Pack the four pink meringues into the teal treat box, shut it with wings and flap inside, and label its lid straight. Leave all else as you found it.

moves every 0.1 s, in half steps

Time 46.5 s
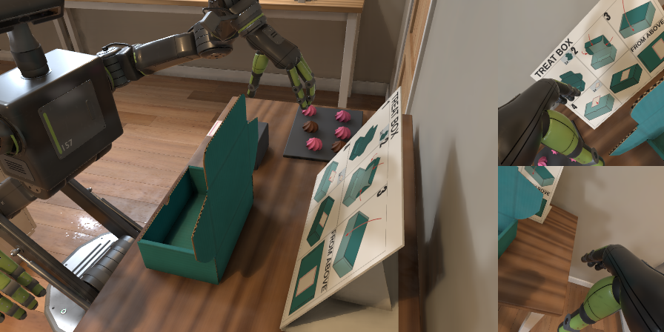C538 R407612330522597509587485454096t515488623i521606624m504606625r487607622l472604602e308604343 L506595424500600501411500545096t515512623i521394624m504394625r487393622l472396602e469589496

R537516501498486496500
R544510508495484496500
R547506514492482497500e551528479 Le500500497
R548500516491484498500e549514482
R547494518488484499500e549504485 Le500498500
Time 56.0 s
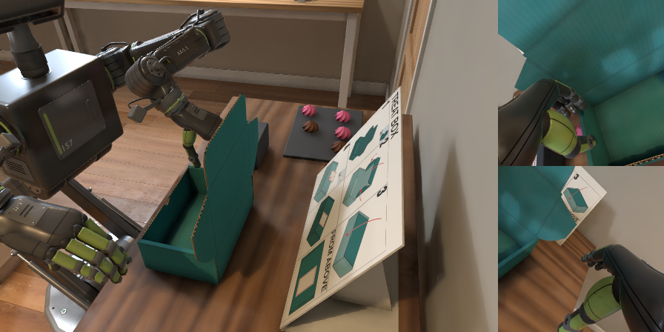C538 R431612337521598497597479485096t515488623i521606624m504606625r487607622l472604602e335611334 L469629417506600498403506523050t515486625i521422627m504421626r488421622l471421610e467584495

L514496538495518486500i500490498r500492499l502492499
L512498537497518488500i500496499l501494499
L513500535496518489500
L515502537496518489500
L516504535495518486500
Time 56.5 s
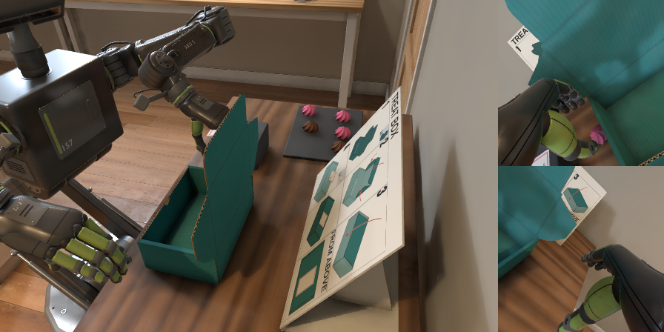C538 R431612337521598497597479485096t515488623i521606624m504606625r487607622l472604602e335611334 L474629426517598492410519538061t515491625i521416626m504415626r488415621l473413609e469587511

L517510533495518486500e501512558
L514514531496516489500
L512514527497514490500
L508510516498508493500
L504504508
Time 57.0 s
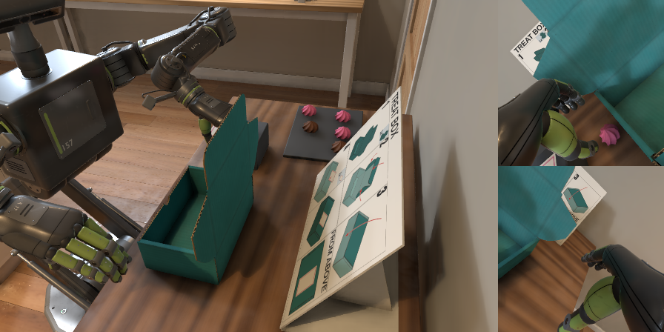C538 R431612338521598497597479485096t515488623i521606624m504606625r487607622l472604602e335611334 L478633431524596486417528548061t515491625i521416626m504415626r488415621l473413609e470591523

hold
hold
L503516500502500507500
L505534496506500512500
L508546493509498514500
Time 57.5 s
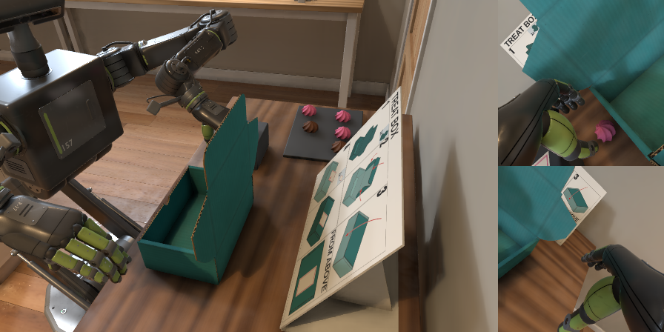C538 R431612337521598497597479485096t515488623i521606624m504606625r487607622l472604602e335611334 L478638431518598489415521549061t515491625i521416626m504415626r488415621l473413609e470593523

L510550493509498514500
L509546494506498515500
L508542496506498512500
L510536497507500510500e504512491
L510532497504500511500t500495500i500505500m500505500r500505500l500505500e502506491
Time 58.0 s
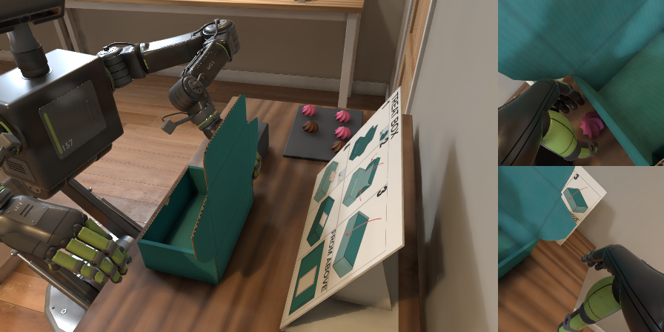C538 R431612337521598497597479485096t515488623i521606624m504606625r487607622l472604602e335611334 L481650429506600497413507549060t515491625i521416626m504415626r488415621l473413609e472598519

L510530497503500510500e502508494
L508526499502500507500t500495500i500505500m500505500r500505500l500505500e503516492
L506514499502500504500t500496500i500505500m500506500r500505500l500505500e502510494
Lt500496500i500505500m500506500r500505500l500505500
Lt500496500i500506500m500506500r500505500l500505500
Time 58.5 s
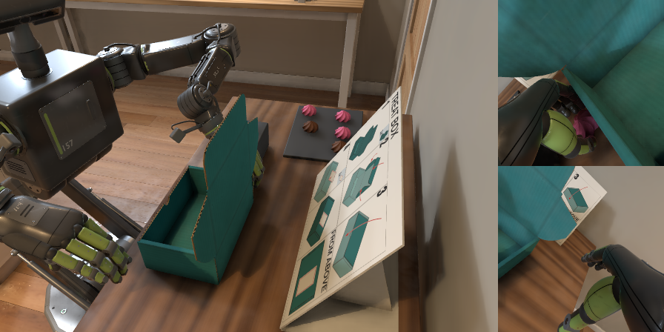C538 R431612337521598497597479485096t515488623i521606624m504606625r487607622l472604602e335611334 L482655428502600499413502549044t515484625i521425626m504425626r488424621l473422609e472600517

Lt500496500i500506500m500506500r500505500l500505500
Lt500495500i500506500m500506500r500505500l500505500
Lt500500499i500501500m500506500r500504500l500505500
Lt500496499i500502499m500501499r500507500l500506500
Lt501492499i500503499
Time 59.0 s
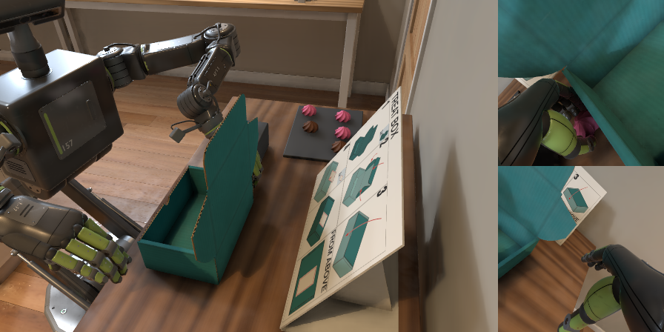C538 R431612337521598497597479485096t515488623i521606624m504606625r487607622l472604602e335611334 L482655428502600499413502549040t515483624i521428625m504429626r488432621l473430609e472600517

hold
Lm500502499
L499498504t500494499i499504499l500501500
hold
hold
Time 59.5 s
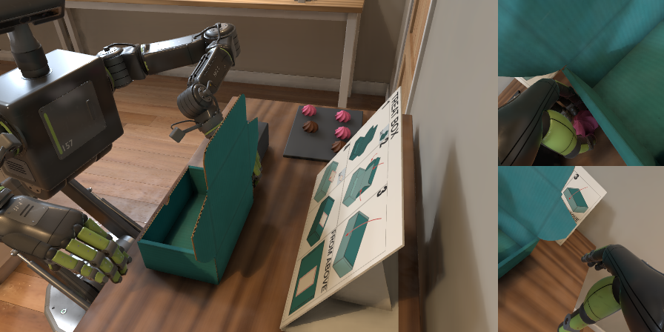C538 R431612337521598497597479485096t515488623i521606624m504606625r487607622l472604602e335611334 L482655428502600499413502549039t515482624i521428625m504429625r488434621l473432609e472600518

hold
L492476507498500493500
L484454511496500489500
L481440511494498491500
L480432510496498495500
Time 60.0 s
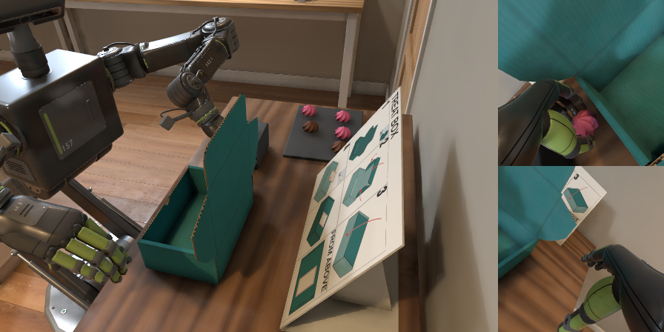C538 R431612337521598497597479485096t515488623i521606624m504606625r487607622l472604602e335611334 L479645430508600496413509548039t515482624i521428625m504429625r488434621l473432609e472597519

L475420506e490458500
L471416498503500502500e489450489
L469434474504498505500e490454460
L469458448502494504500
L470482424502492504500
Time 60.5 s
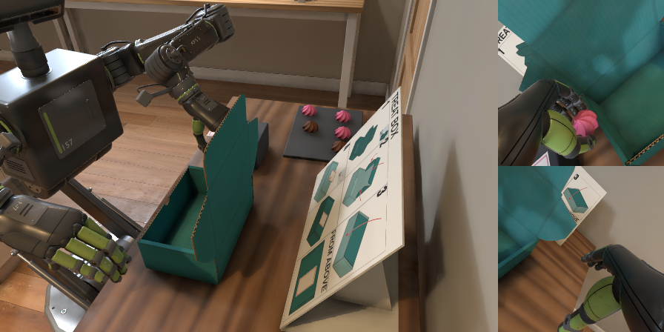C538 R431612337521598497597479485096t515488623i521606624m504606625r487607622l472604602e335610334 L472629422506600497411506545039t515482624i521428625m504429625r488434621l473432609e469586511

L469496408502490504500
L470502404500490503500
L469502406500490503500e470492391
L468502407500488503500e462492395
L466500406500490503500e455500395
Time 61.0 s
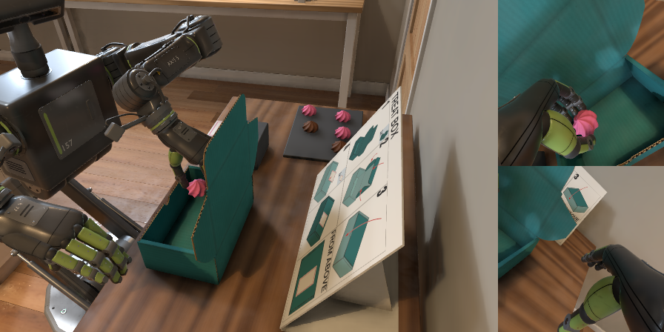C538 R431612337521598497597479485096t515488623i521606624m504606625r487607622l472604602e335611334 L463630395502600500407502536039t515482624i521428625m504429625r488434621l473432609e462583482

L469500406500490503500e448506400
L473502411499490502500
L476500429499492502500
L484500452499494502500
L491498478
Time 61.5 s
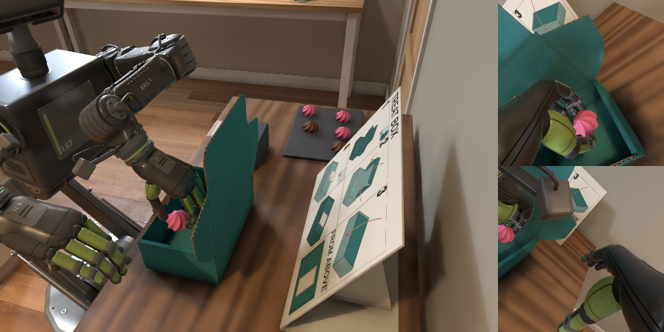C538 R431612337521598497597479485096t515488623i521606624m504606625r487607622l472604602e335611334 L456631376500600501404500529039t515482624i521428625m504429625r488434621l473432609e449586460

Lt499494499i500504500
hold
L500498503
L499502502
L499520502
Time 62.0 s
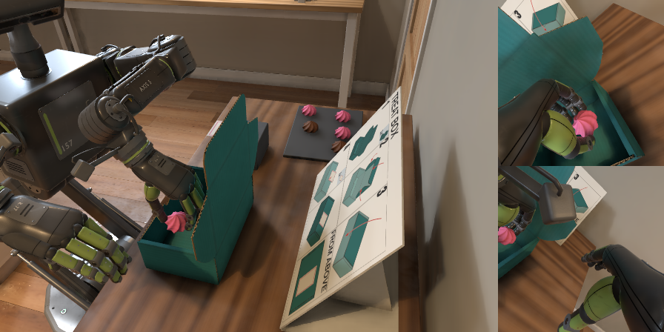C538 R431612337521598497597479485096t515488623i521606624m504606625r487607622l472604602e335611334 L456631376500600500404500529039t514482624i521428626m504429625r488434621l473432609e448586459

L500540503
L503560502
L503570502e514550495
L500564503e512552494
L500550503e510546497
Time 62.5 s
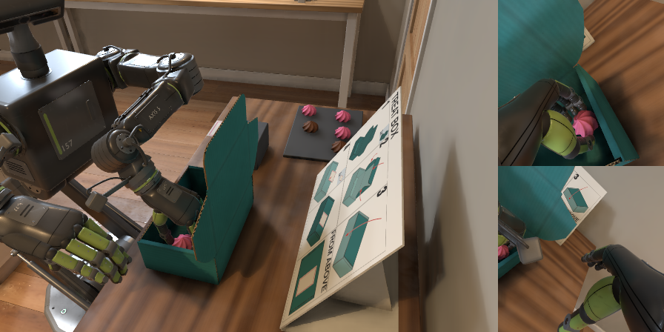C538 R431612337521598497597479485096t515488623i521606624m504606625r487607622l472604602e335611334 L457648376500600500404500529039t514482624i521428626m504429625r488434621l473432609e451596458

L500540503e507542498
L499532504t501495500i500503500m500502500e504532498
L499518504t500498500i500501500m500501500
Lt500501500i500499500m500499500r500499500l500499500
Lt500503500i500497500m500497500r500496500l500496500
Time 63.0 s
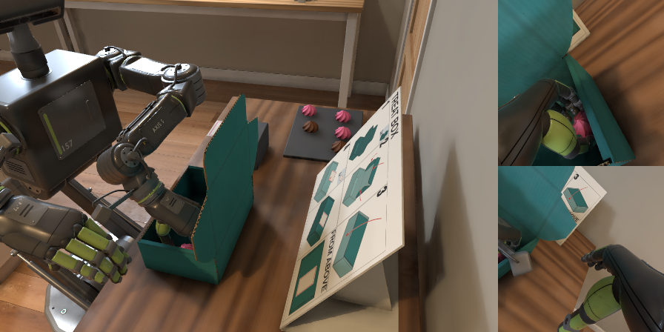C538 R431612337521598497597479485096t515488623i521606624m504606625r487607622l472604602e335611334 L457654376500600500404500529041t514483624i521427626m504428626r488434621l473432609e453603458

Lt500505500i500495500m500495500r500494500l500494500
Lt501506500i500492500m500492500r500488500l500488500
Lt501503500r500488500
Lt501500500l500492500
Li500499500m500499500l500496500
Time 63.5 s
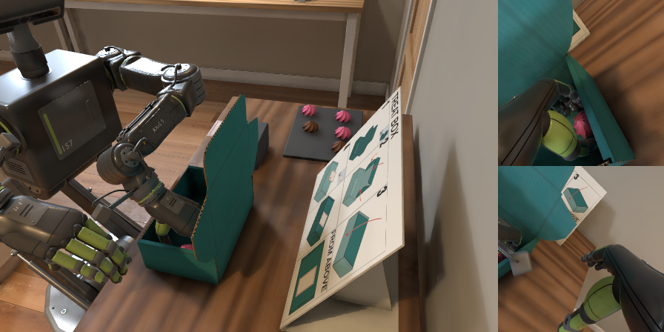C538 R431612337521598497597479485096t515488623i521606624m504606625r487607622l472604602e335611334 L457654376500600500404500529053t515487624i521419626m504419626r488419621l472418609e453603458

hold
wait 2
L499468502
L499436502
L498410503
L498400506499502502500t500504500i500497500m500496500r500496500l500496500
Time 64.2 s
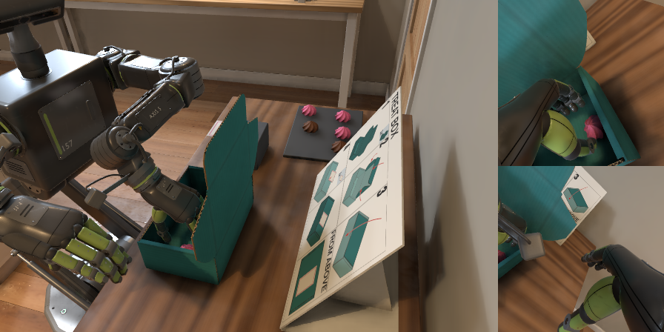C538 R431612337521598497597479485096t515488623i521606624m504606625r487607622l472604602e335611334 L457642376500600500404500529053t515487624i521419626m504419626r488419621l472417609e452597458

L502410517e495446514
L509430534500502500500e504440531
L517460563498504499500e531458559
L525486592500506500500e552486583
L530498606500506500500e555498595
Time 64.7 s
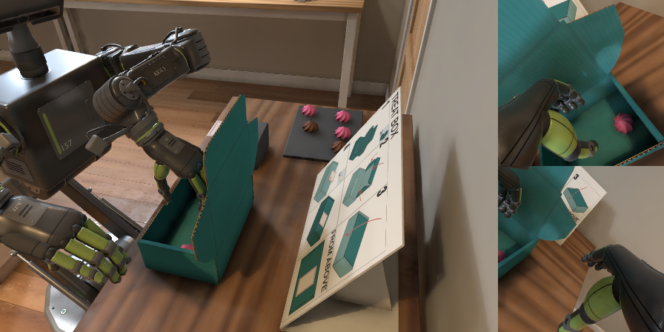C538 R431612337521598497597479485096t515488623i521606624m504606625r487607622l472604602e335610334 L460627388500600499405500532060t515491624i521416626m504416626r488415621l472413609e458586471

L529500610500506500500e549502601
L527500609500506500500e541504604
L527502609502506501500e533508606
L530502609502506501500e526512608
L532502610502506501500e518514612
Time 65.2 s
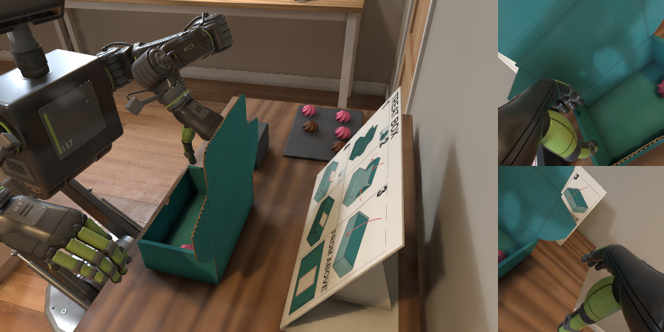C538 R431612337521598497597479485096t515488623i521606624m504606625r487607622l472604602e335611334 L469628418500600499407500538060t515491624i521416626m504416626r488415621l472413609e469588501

L533502608501506498500
L538502605501506498500
L550502599502506501500
L562504590502506501500
L576506578500506500500
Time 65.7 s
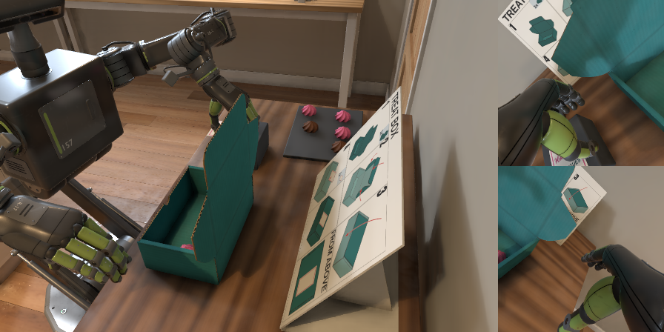C538 R431612338521598497597479485096t515488623i521606624m504606625r487607622l472604602e335611334 L482629445500600500410500543060t515491624i521416626m504416626r488415621l472413609e469595531

L587508567
L596508556500502500500
L599510545500502500500
L601510542500502500500
L600508544
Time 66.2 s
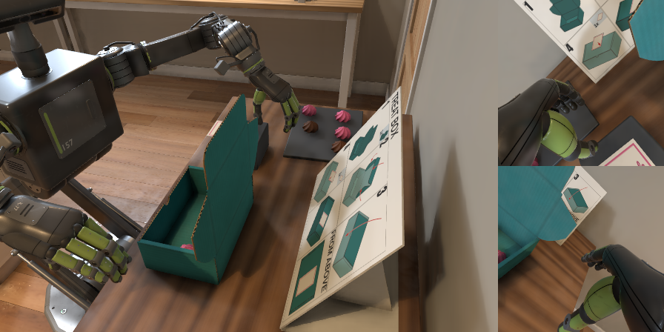C538 R431612337521598497597479485096t515488623i521606624m504606625r487607622l472604602e335611334 L508632459499600500411499546060t515491624i521416626m504416626r488415621l472413609e466602543

L600508544500502497500
L601508542500502497500
L601508542498502499500
L600508541498502499500e512504474
L600508541e515498464
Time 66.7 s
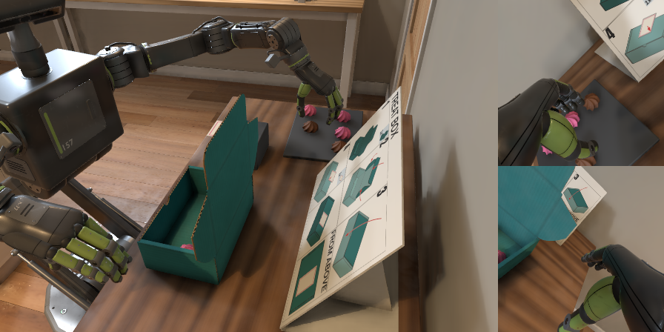C538 R431612338521598497597479485096t515488623i521606624m504606625r487607622l472604602e335611334 L536635471499600499412499548060t515491624i521416626m504416626r488415621l472413609e468605540

L596508539501502498500
L577506531
L554504519500502497500
L528500509
hold
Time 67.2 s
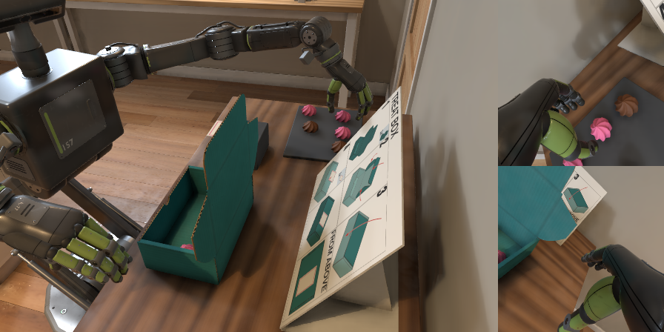C538 R431612338521598497597479485096t515488623i521606624m504606625r487607622l472604602e334610334 L555637478499600500413500549060t515491624i521416626m504416626r488415621l472413609e471605529

hold
hold
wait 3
L497498500
hold
hold
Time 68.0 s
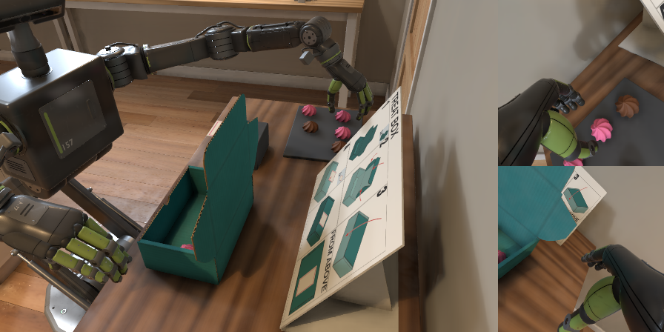C538 R431612338521598497597479485096t515488623i521606624m504606625r487607622l472604602e334610334 L555637478500600500413500549060t515491624i521416626m504416626r488415621l472413609e471605529

L497520500
L497540500500498500500
L497550500
L497546500t500494500i500503500m500505500r500505500l500504500
L499542502
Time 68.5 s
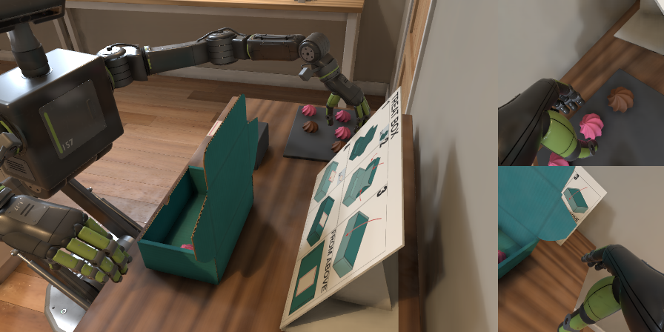C538 R431612338521598497597479485096t515488623i521606624m504606625r487607622l472604602e335610334 L554648477500600500412500548056t515488624i521418626m504418626r488418621l472416610e471609531

L499534502i500503500m500505500r500505500l500504500
L499518502t500496500i500505500m500505500r500505500l500504500
Lt500496500m500505500r500505500l500504500
Li500506500m500506500r500505500l500504500
Lt500496500i500507500m500506500r500505500l500504500
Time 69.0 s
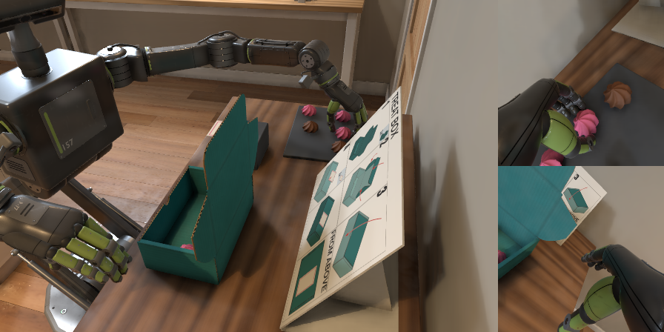C538 R431612338521598497597479485096t515488623i521606624m504606625r487607622l472604602e335610334 L554652477500600500412500548042t515482624i521425626m504426626r488425621l472422609e471612531

Lt500496500i500507500m500506500r500505500l500504500
Lt500501500i500507500m500501500r500504500l500504500
Lt500497499i500503499m500501499r500506500l500508500
Lt500493499i500503499m500501499
L497494500t501493499i500501499
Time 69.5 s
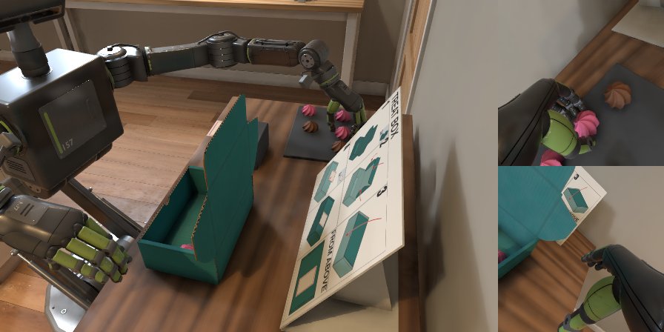C538 R431612338521598497597479485096t515488623i521606624m504606625r487607622l472604602e334610334 L554652477500600500412500548039t515482624i521429626m504428625r488433621l472431609e471612531

L497472500i500502500m500502500r500502500l500502500
L497446500i500503500e503470492
L486428495500502500500
L470424490500504500500
L443442479500508500500
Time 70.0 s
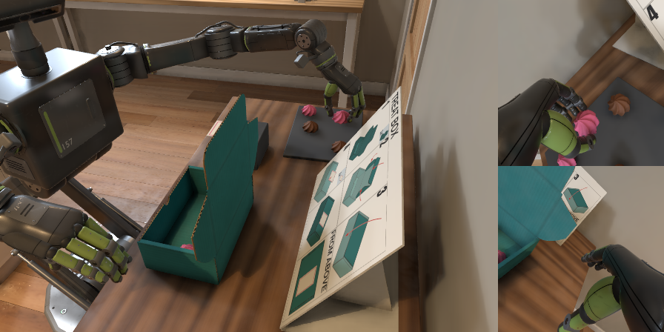C538 R431612338521598497597479485096t515488623i521606624m504606625r487607622l472604602e334610334 L550637475500600500414500550038t515481624i521428626m504428626r488435621l472432609e470605532

L420462466500510500500
L408480462502512501500t500495500i499504499
L405488460500514500500e487496533
L403492459499514502500t500494499e488490526
L402492457499514502500i500504499e491494518
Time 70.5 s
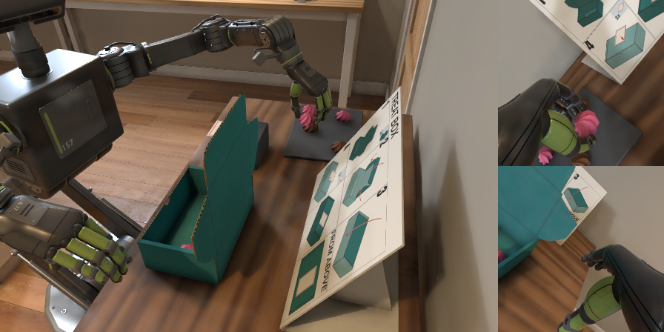C538 R431612338521598497597479485096t515488623i521606624m504606625r487607622l472604602e335611334 L525633465500600500420500560038t515481624i521428626m504428626r488435621l472432609e467603542

L402492457500514503500e494496511
L403492459500514503500
L403494459500514500500
L402490457500514500500
L402490457499514502500
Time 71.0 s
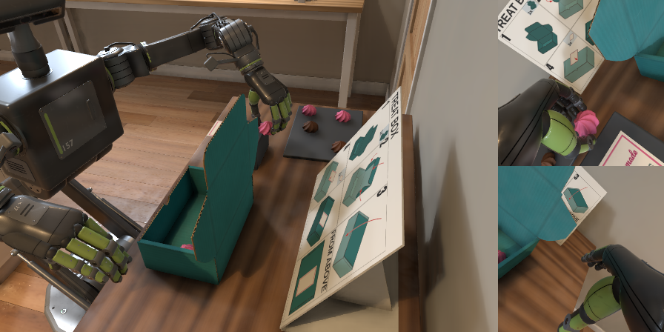C538 R431612338521598497597479485096t515488623i521606624m504606625r487607622l472604602e335611334 L498631453500600500429500570038t515481624i521429626m504428626r488435621l472432609e466602543

L404492457500514503500
L409494451500514503500
L414494442500516500500e514480455
L426496428500518500500e516476439
L440496417500518500500
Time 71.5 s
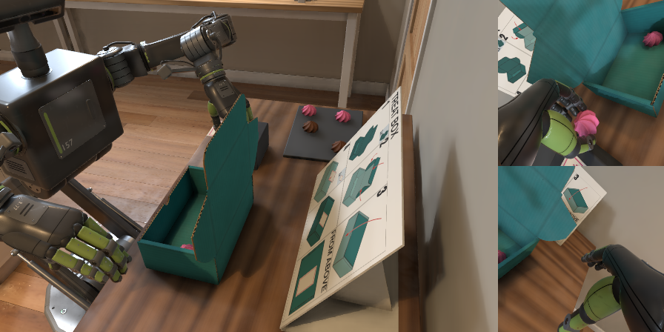C538 R431612338521598497597479485096t515488623i521606624m504606625r487607622l472604602e335611334 L476629436500600500440500580038t515481624i521429626m504428626r488435621l472432609e469598533

L455498408499518502500
L466500403499520502500
L471502402500520500500
L473500407498518499500
L476498426497514500500
